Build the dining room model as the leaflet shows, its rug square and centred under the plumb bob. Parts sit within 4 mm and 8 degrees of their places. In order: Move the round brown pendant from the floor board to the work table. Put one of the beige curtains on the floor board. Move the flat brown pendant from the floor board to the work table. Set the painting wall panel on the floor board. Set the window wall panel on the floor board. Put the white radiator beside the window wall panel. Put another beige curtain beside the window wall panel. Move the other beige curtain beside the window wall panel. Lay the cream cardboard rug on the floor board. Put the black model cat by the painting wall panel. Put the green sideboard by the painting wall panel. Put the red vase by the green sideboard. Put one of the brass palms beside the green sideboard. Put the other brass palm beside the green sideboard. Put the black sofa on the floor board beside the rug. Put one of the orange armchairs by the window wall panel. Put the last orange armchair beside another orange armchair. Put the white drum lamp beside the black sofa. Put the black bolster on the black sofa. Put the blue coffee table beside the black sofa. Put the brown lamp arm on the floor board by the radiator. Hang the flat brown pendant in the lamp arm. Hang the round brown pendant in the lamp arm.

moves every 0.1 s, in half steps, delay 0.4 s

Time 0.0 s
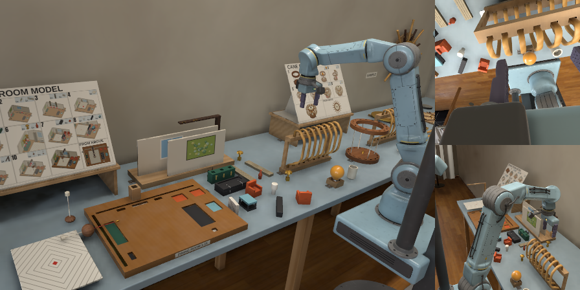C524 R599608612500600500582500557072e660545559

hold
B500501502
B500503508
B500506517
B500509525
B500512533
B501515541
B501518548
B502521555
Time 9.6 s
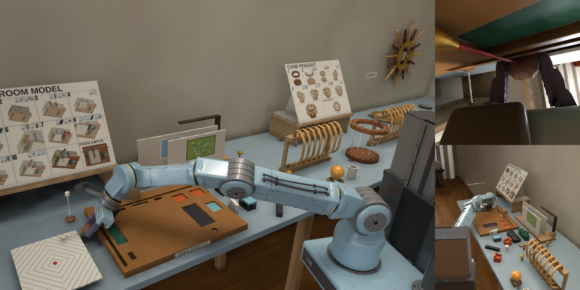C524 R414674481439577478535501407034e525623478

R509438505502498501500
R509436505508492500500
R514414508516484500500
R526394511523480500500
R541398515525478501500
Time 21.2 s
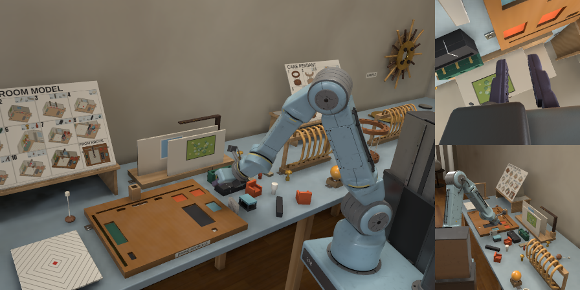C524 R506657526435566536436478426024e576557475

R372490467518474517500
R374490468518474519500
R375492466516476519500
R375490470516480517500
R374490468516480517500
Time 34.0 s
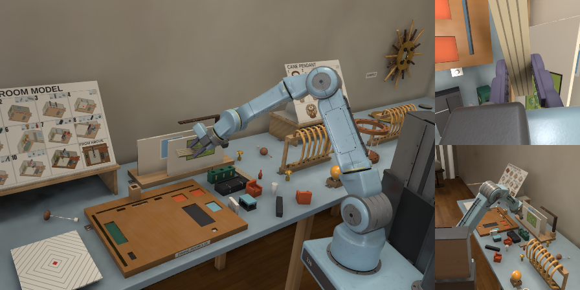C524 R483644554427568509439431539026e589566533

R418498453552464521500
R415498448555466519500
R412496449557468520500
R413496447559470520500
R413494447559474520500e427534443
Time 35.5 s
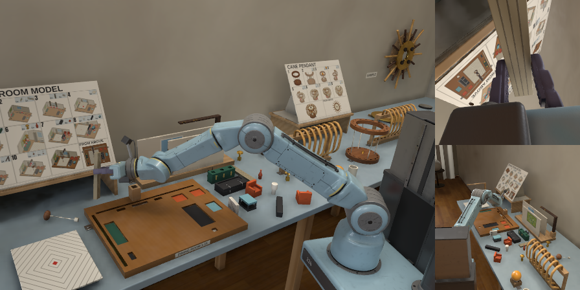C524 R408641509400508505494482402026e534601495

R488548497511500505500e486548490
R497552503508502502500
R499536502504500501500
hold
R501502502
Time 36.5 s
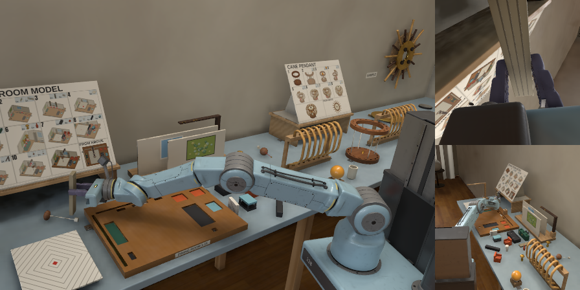C524 R399651503400501504496501400026e525623486

R507512496
R510506492500504500500
R511504491500508500500
R510500486500510500500e503490459
R511502489500512500500e504492454
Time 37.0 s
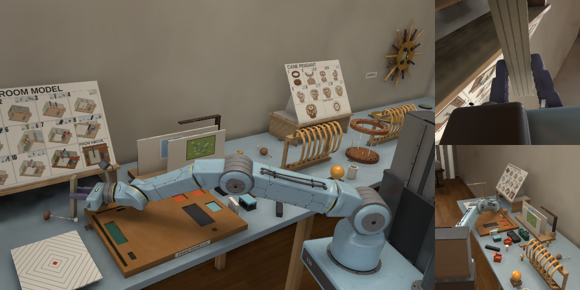C524 R400655503400501504496501400026e525624486

R510500486500512500500e504494454
R509500488500512500500e504498455
R510500486500512500500e504500454
R512502487500512500500e504502454
R512500487500512500500e506502456
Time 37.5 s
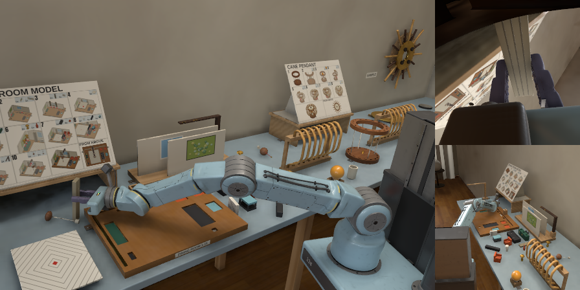C524 R403656500401501513487501401026e526621476

R509500488500512500500e505506460
R509500490500510500500e504508462
R509500490500508500500e506508462
R507500489500508500500e505510466
R507498489500508500500e505510468
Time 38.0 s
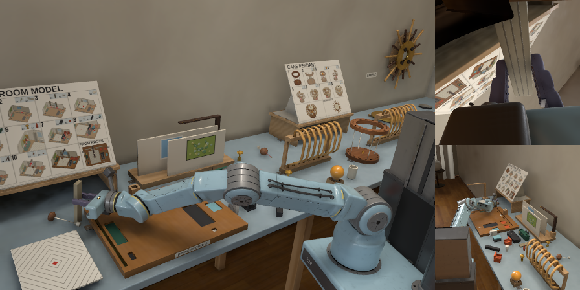C524 R406656496403501524476501403026e527622464

R503492497e504508476
R498482501
R495468505e502496494
R495458503e504492493
R498470499
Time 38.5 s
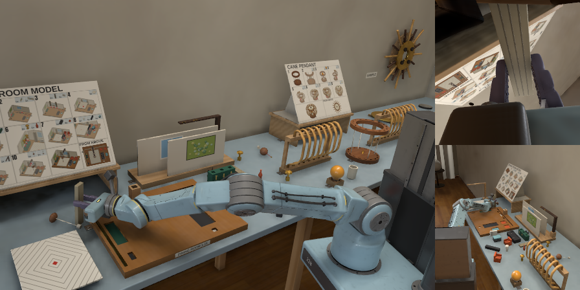C524 R407654494404501530470501404026e528624456

hold
hold
R500500500
R500498500
R509486498501496502500
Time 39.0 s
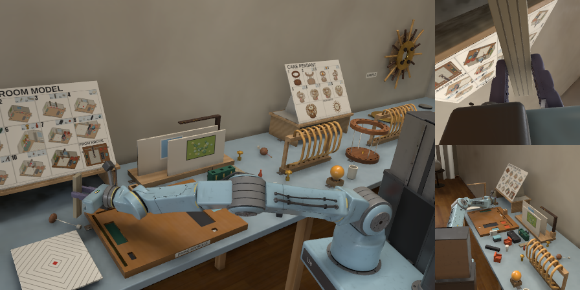C524 R406648495404501530470501404026e529622455

R519472497500490506500e511464497
R540476497498478506500e519436507
R558490491496468505500e522418525
R572498488494456500500
R573502483489448493500
R571502482486446482500e525426561
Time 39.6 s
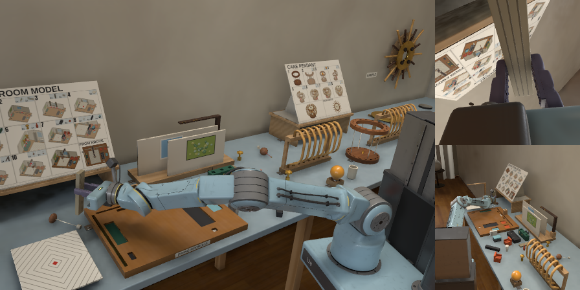C524 R413644494402498518482500402026e531615455

R567504481487448472500e524444542
R564508484488454461500e522456527
R560510492488460453500e521464520
R560508494492466446500e521466520
R555508494495474443500
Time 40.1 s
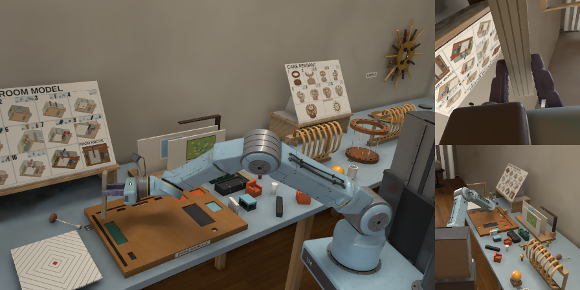C524 R432645489404512473525488404026e538594468

R555508494498482439500
R554508498503490437500
R556508499507496436500
R556510501512502435500
R553514502517508436500
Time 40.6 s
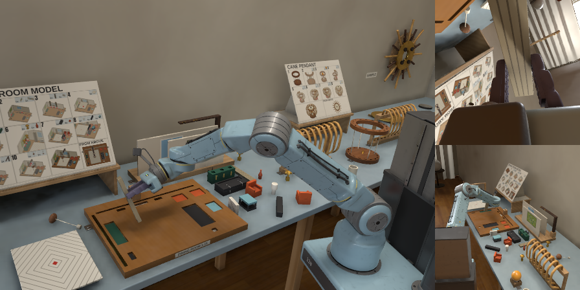C524 R446647487428548451537467413026e544585473

R551522502521512439500e495512464
R549530503524516442500
R541542503530522444500
R532550505533524449500
R521562506538526452500
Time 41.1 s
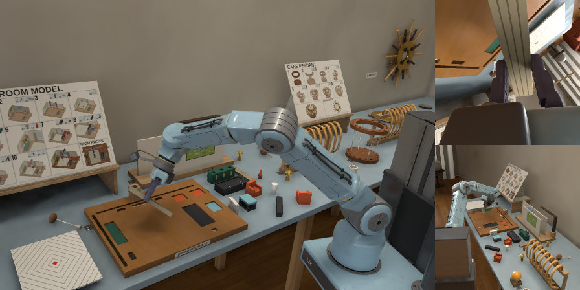C524 R463651488471588463508464407026e545583468

R512566508535524462500
R505562504523516475500
R503548503511508489500
R500524500505502497500
hold
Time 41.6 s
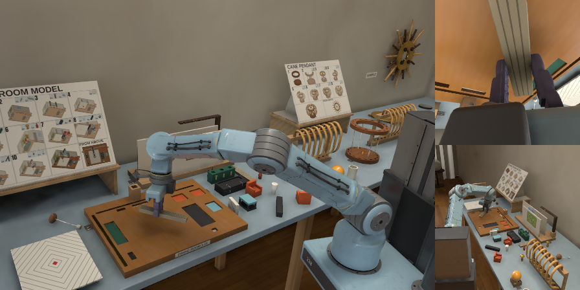C524 R469667489506600494477496403026e539596458

R500500500500500500500
hold
R500502500
R500508500
R500510500
hold
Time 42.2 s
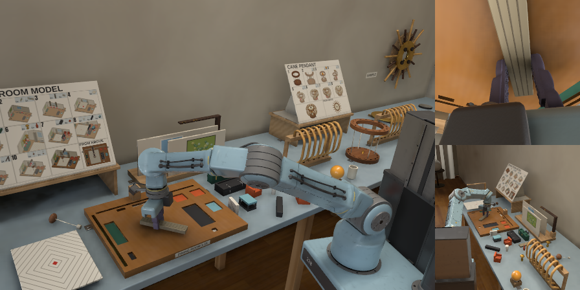C524 R469671489509600498475500403026e536602456

hold
R500500500
hold
R500500500500500500510
hold
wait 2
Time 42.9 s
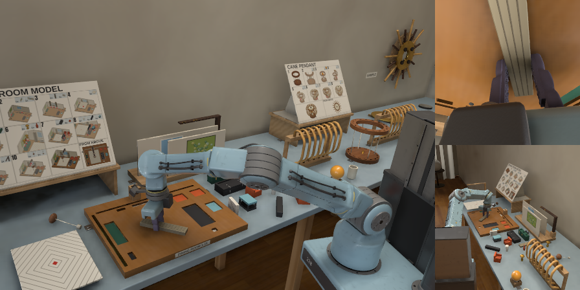C524 R470673489509600498475500403026e536602456

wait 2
R501494502
R501486504
R499476504
R495468503499498502484
R492462500494492509500
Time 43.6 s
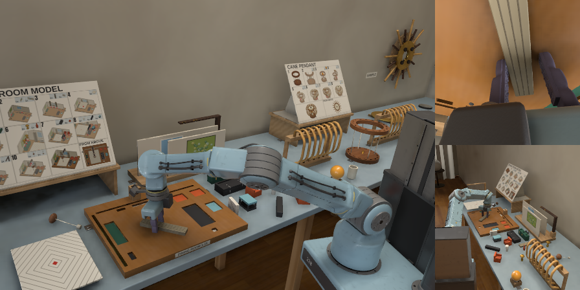C524 R470673489509600498475500403037e536602456

R486460498487486517500
R474468495481482526500
R460480493476478533500
R444492491475474547500
R435494488473474559500e504486524
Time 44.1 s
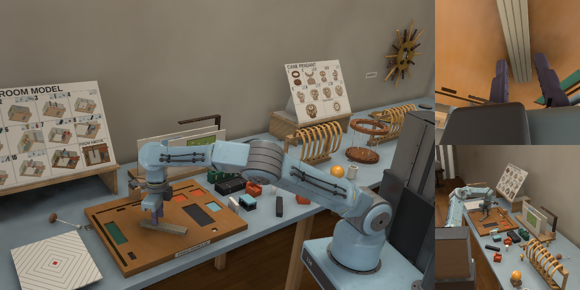C524 R468665490505600495479496402021e538597459

R434494490478478565500
R436494493484484566500
R437492495490492566500
R437494495495502563500
R435494497503512559500
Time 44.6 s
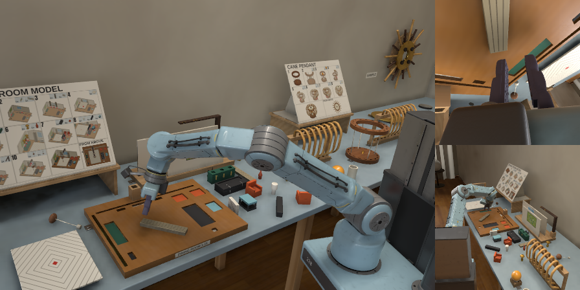C524 R455661487469590471508472404021e540592465

R423496500512528553500e487534457
R417498502519542545500e482552437
R427500501518540526500e485554440
R447502504514530504500e485552456
R454502502512526493500e486550467
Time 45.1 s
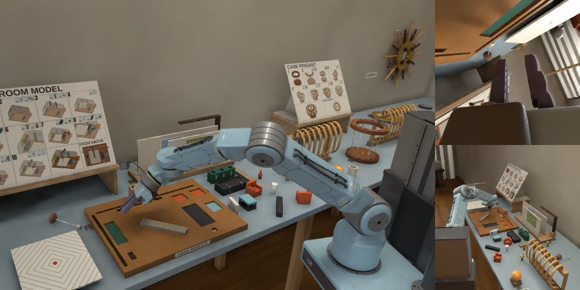C524 R435658487421555473520481404021e539594464

R457504499511524491500e484550477
R464510496507518489500e480550488
R470520496506512487500
R479530501503510482500
R489544501501508480500
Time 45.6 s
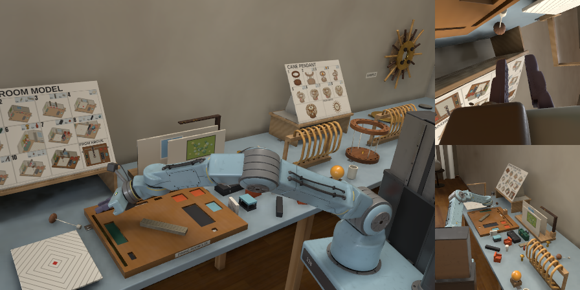C524 R421658488414551502495495400021e534608454

R489550503501506482500
R474546503
R471534507
hold
hold
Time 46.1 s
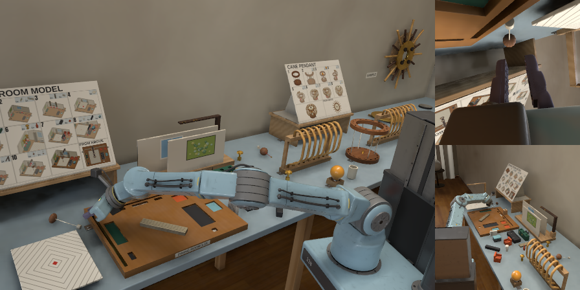C524 R415667487424563512485501401021e529622455

R501498498
hold
hold
R487510503
R474520503
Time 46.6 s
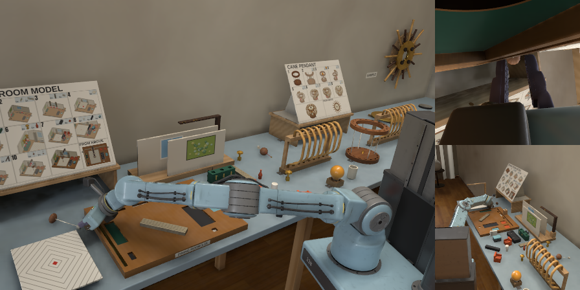C524 R410672488425565513484501401021e526628459

R476524506
R483514502
R492506500
R497502497
hold
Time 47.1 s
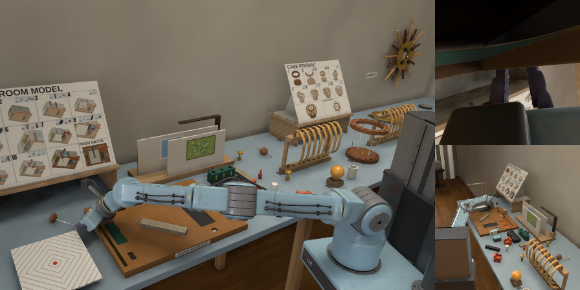C524 R407675489425565513484501401021e524635465

hold
hold
R500500500500500500479
hold
hold
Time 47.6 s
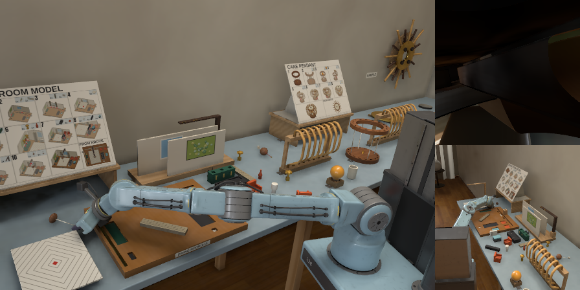C524 R405676488425565513484501401021e524637467

hold
hold
hold
hold
hold
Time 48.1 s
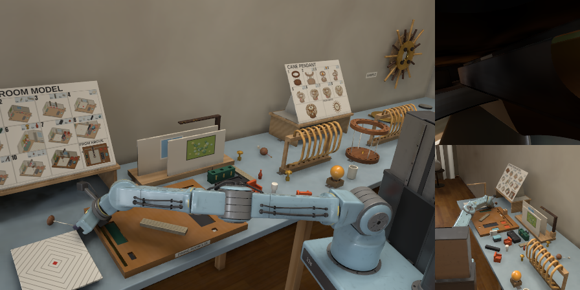C524 R405676488425565513484501401013e524637467

R504486499
R509470498
R509460496
R509466498
R504480499
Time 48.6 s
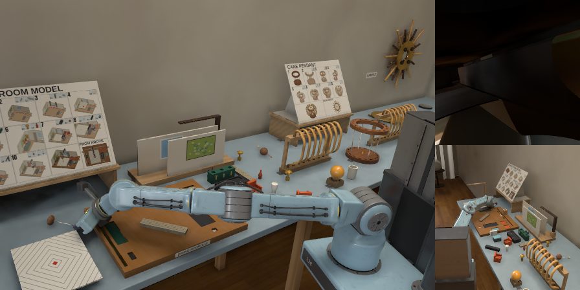C524 R406674488425565513484501401012e524636467

hold
R499500502
hold
R500494500498502499500
R502464501493506502500
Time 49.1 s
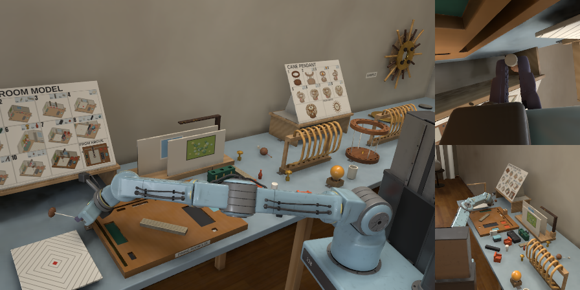C524 R407668488425565513484501401012e525630464

R505430504486514505500
R517406507481520507500
R530404512479522509500
R547410517476524510500
R558428522476526510500
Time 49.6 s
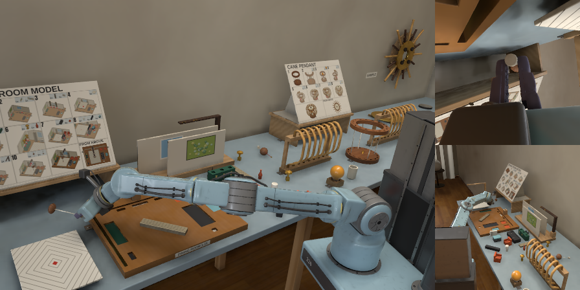C524 R408661488425565513479495402012e526626464

R571448528474528512500
R582464533474528513500
R591478537472532513500
R600490542469536514500
R606496544466538518500
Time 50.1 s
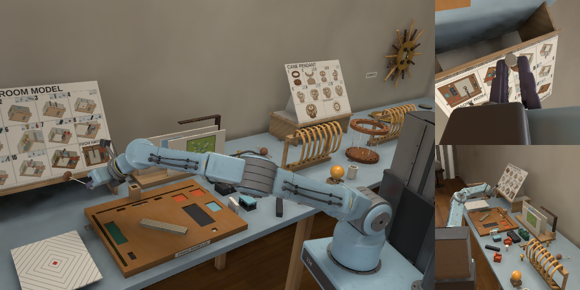C524 R421639494422560517459471413012e536604453

R612500547464542519500e562432486
R613500548461544520500e554452475
R612502547461546522500e547468471
R611500549463546523500e545474471
R611500549462548525500e542476474
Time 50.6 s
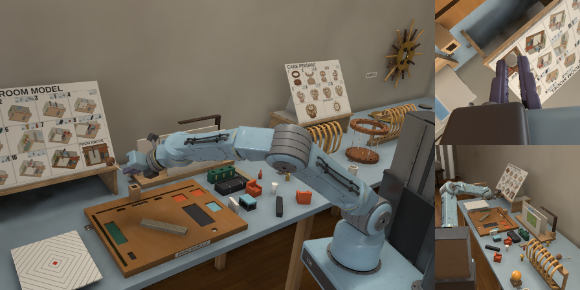C524 R449636505420554526442440444012e553582448

R610498551462548527500e540476482
R612496551462550527500e539476488
R609498557462550527500e536474497
R603498563461548529500e528474512
R598498574463548529500e521472529
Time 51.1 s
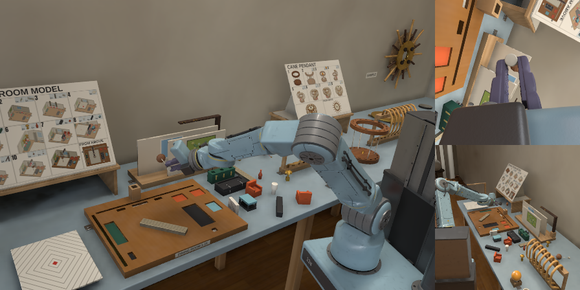C524 R483636519423548543448414502012e566574441

R591498583465550530500
R582498595465550530500
R572500607463550529500
R560500614465548530500
R549500617467546528500
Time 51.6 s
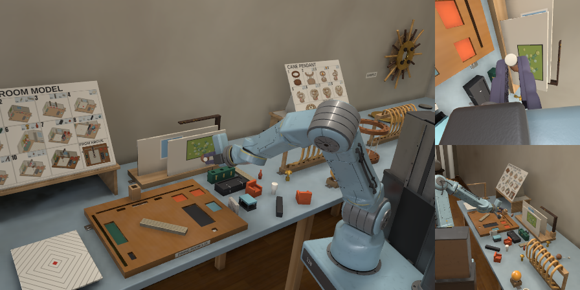C524 R510636538434546559485415550012e573566446

R540500612470544527500e494486592
R535500607472540526500e495492588
R531500600475536524500
R529500597478534521500
R529500593478532519500
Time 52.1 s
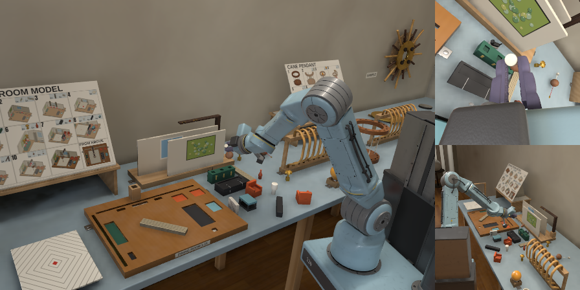C524 R524636568449551570533437570012e573559471

R526500588480530519500
R528500587483528518500
R525502584483524516500
R525500582483524516500
R525500582486522515500
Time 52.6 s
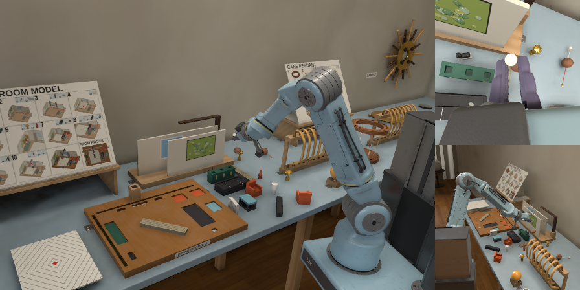C524 R532636594460556572564461566012e575558494

R524502579486520513500
R523502581486522513500
R525500582486520513500
R525500584488520513500
R527504584488518513500
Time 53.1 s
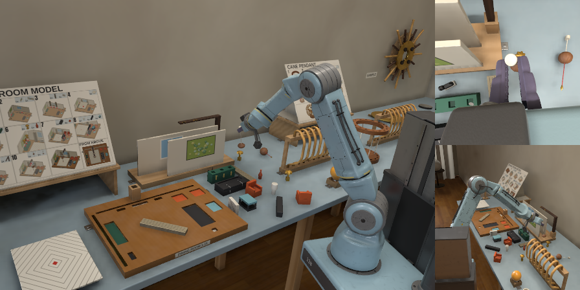C524 R538637616467562571581479555012e582560515

R522510572489514511500
R520524562491514510500
R510548538494512509500
R503564519494510507500
R504566509495508503500
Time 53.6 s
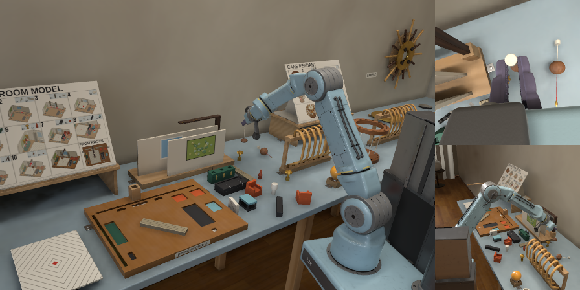C524 R545638637472567569591495542012e592566536

R502552501498504501500
R501526498
hold
R500500500
hold
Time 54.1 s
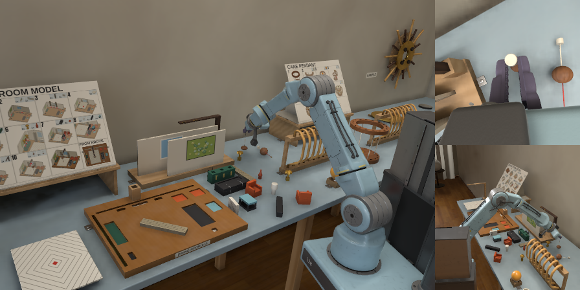C524 R546652641474568568593501536012e588574544

R498502499
R498508499
R500512500502502501500
hold
hold
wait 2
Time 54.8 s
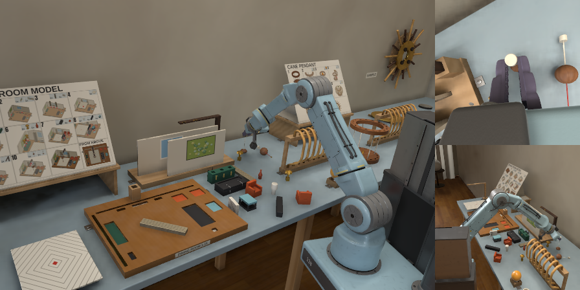C524 R546655641474568568594500535012e586575544

R500500500500500500510
hold
hold
hold
hold
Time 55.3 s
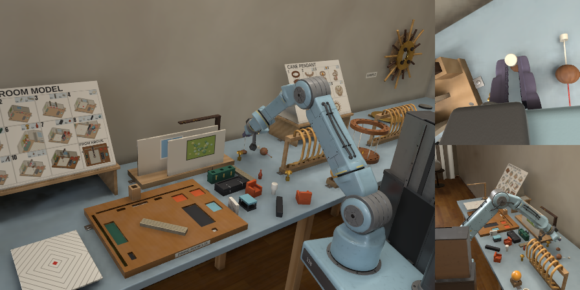C524 R546655641474568569594500535015e585575543

hold
R498496493
R499490487
R503482482
R504480478501498498500
R497482474499496496500
R485488471497490489500
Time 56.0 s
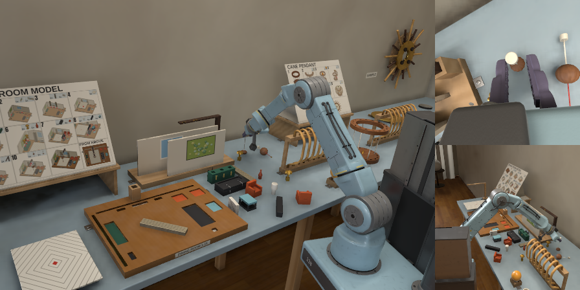C524 R546654640474568569594501535022e585574542

R467494462493474473500
R451496453488458459500e507496498
R447496450487454457500e503500503
R447498452487458463500e502502507
R469500471493474479500
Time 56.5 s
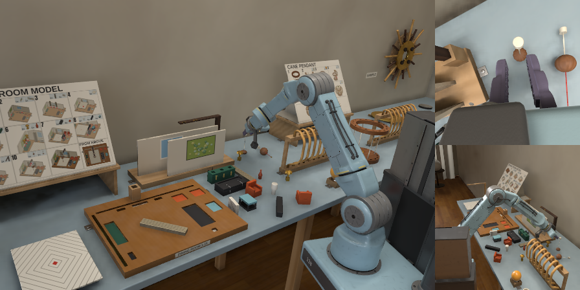C524 R543650632475572565589492544022e587570538

hold
hold
hold
R500498500
R500494500
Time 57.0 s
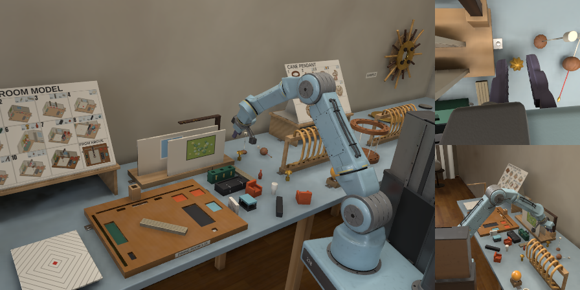C524 R533650623478583552569476568022e587570539

R500484500e498486499
R500474500e498474499
R500464500e498464499
R500458500e500460500
R500450500e502456499
